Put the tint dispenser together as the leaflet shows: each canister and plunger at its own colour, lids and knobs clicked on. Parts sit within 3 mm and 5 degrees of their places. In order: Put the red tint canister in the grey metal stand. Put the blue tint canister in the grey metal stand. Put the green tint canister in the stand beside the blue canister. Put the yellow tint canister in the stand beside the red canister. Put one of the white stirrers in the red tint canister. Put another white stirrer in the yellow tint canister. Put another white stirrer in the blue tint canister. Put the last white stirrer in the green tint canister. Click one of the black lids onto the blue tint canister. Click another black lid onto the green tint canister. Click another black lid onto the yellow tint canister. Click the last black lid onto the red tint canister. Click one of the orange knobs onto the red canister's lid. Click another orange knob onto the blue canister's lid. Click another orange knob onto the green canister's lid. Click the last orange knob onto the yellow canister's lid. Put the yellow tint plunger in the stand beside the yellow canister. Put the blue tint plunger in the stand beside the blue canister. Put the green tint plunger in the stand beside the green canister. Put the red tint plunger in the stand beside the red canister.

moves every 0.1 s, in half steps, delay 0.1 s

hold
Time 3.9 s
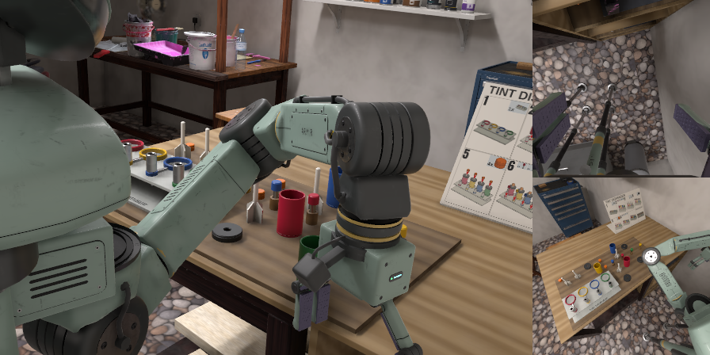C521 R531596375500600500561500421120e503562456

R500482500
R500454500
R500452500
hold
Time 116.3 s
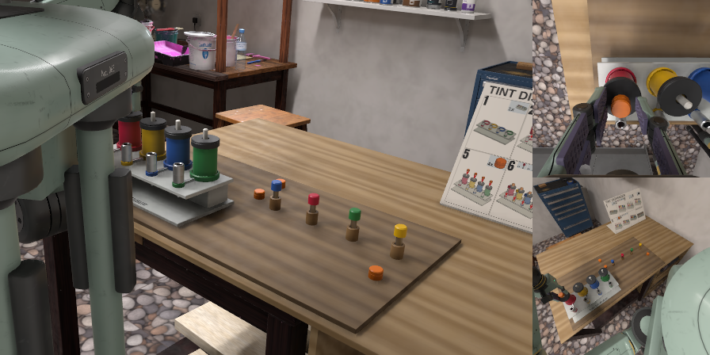C521 R427576558500600500578500437036e364551505

R518454497e523470502
R536454495e534468510
R564474494e543476520
R590498493500500500508e550482529
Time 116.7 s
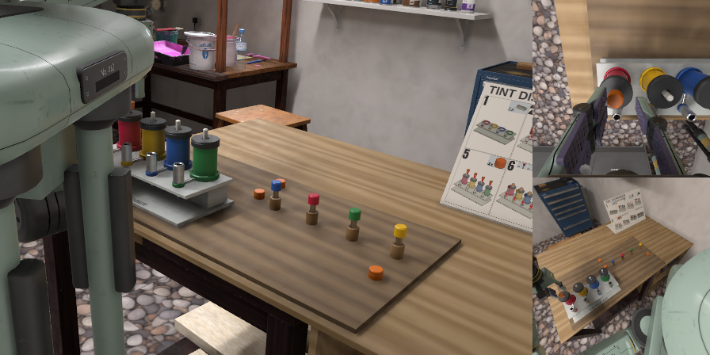C521 R432567557500600500578500437036e370545508

R602520491e553490535
R598530491e551496533
R596536492e553500533
R598540491e555502532
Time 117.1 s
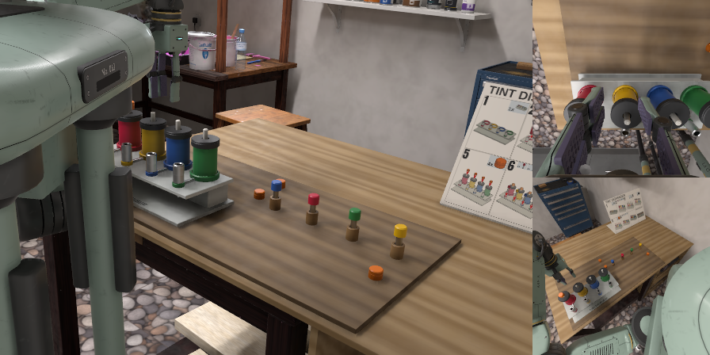C521 R454571556499600500578500437044e383543515

R596544490e556510536
R592544490e560532548
R594550490e564538547
R594552492e566526536
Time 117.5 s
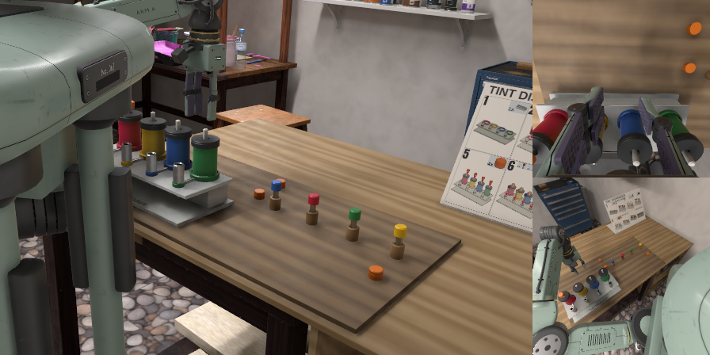C521 R474581553499600500578500437044e396548524

R592550490e566516526
R590550491e565516522
R588554491e567520522
R586554494e569522517
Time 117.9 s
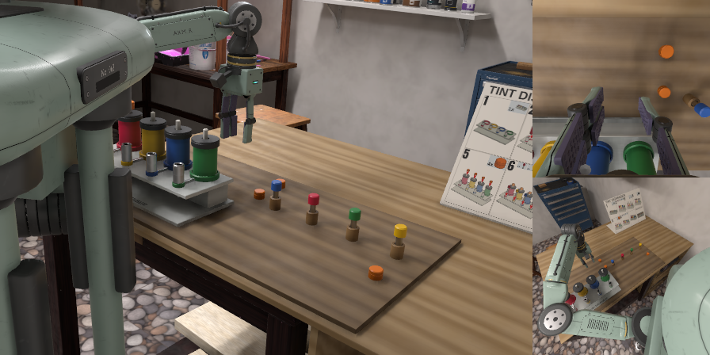C521 R494592551499600499578500437044e412552530

R582554494e568526515
R578554493e565526512
R560542495e548518507
R538528497
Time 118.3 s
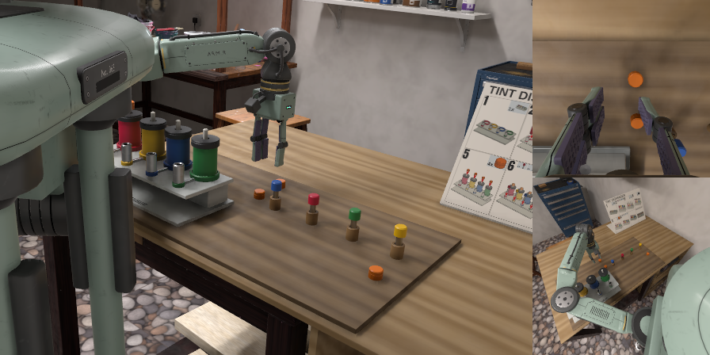C521 R512604550499600499578500437044e426557532

R518516499
R504506501
hold
hold
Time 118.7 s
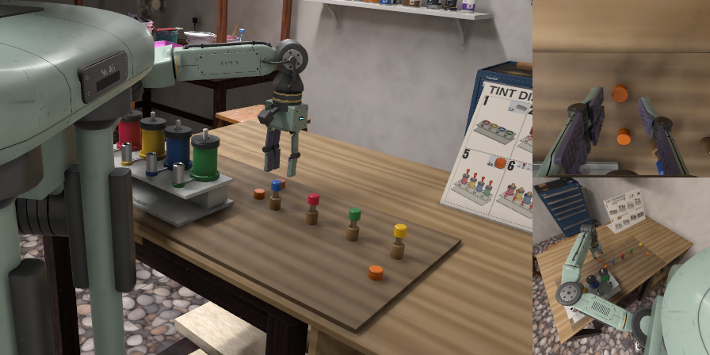C521 R515607549500600500578500437044e428558532

R500510502
R500522502
R500532502
R500536502
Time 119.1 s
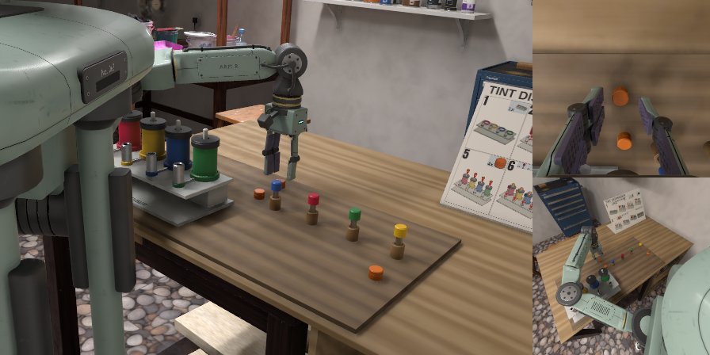C521 R515611550500600500578500437044e427560533

R500530500
R500520500
R500510500
hold
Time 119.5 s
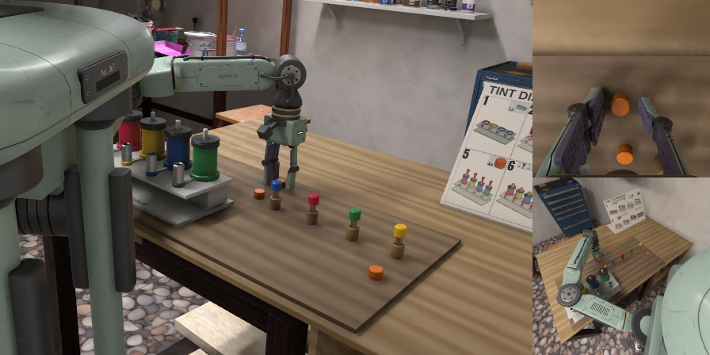C521 R515615550500600500578500437044e427563534

hold
R500500500500500500468
hold
hold
hold
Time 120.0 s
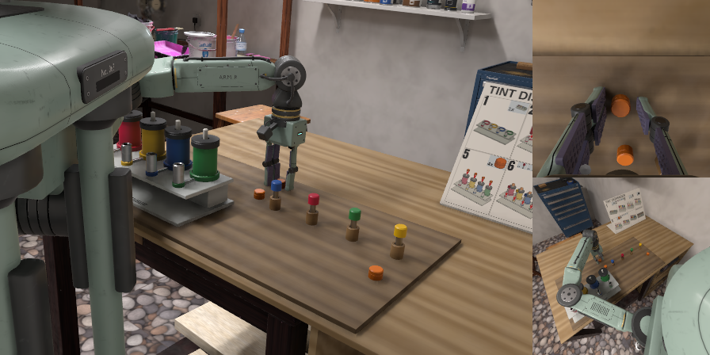C521 R515615550500600500578500437031e427563534

hold
hold
hold
hold
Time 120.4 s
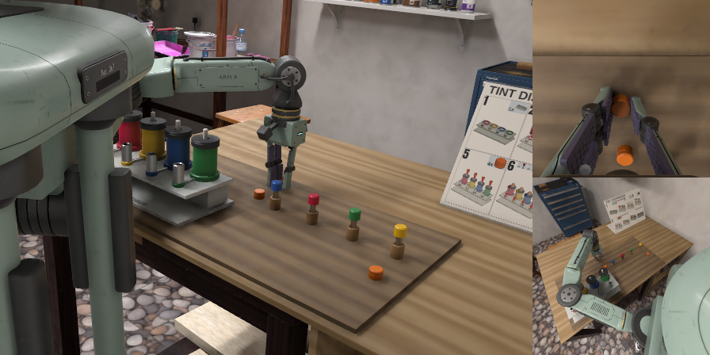C521 R515615550500600500578500437022e427563534

R498496500
R496482499e495484495
R487464496
R466444490
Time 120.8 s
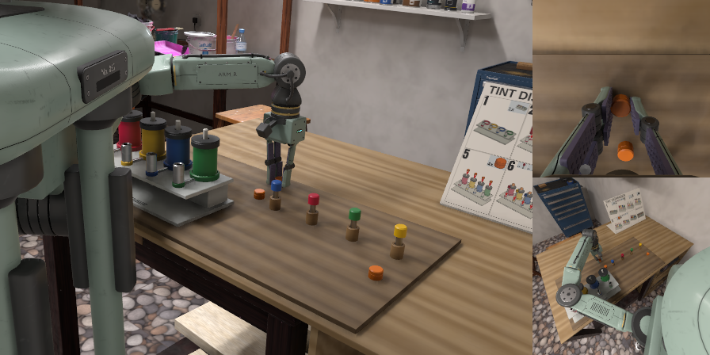C521 R514612549500600500578500437022e426560533

R444430482
R431424479e435460482
R424424476e432458476
R422428474e432464474
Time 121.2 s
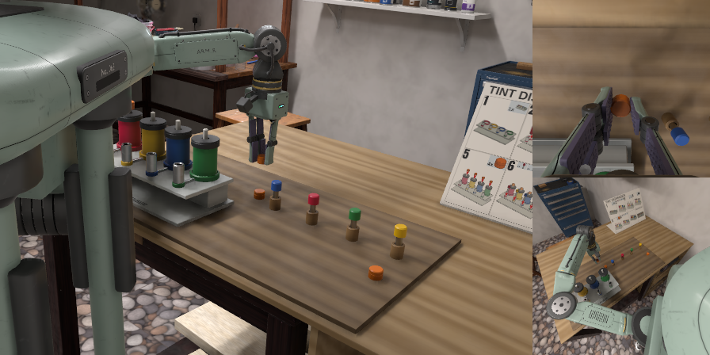C521 R500596545501600501578500437022e413552530

R420430475e432470474
R418428475e431472470
R415430473e435474468
R415432473e436478465
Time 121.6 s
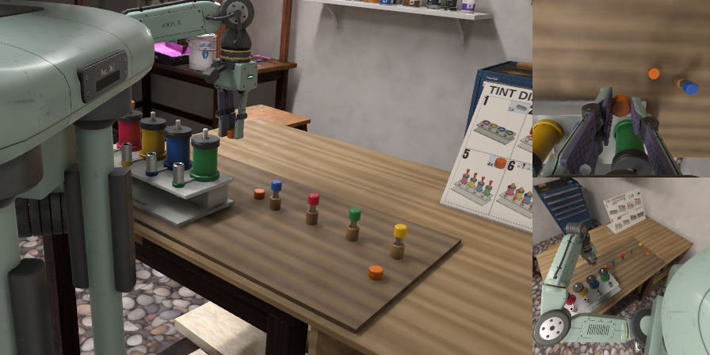C521 R483581540501600501578500437022e397546523

R416434475e438482465
R418438475e443486466
R422442474e447490465
R437460480e458494473
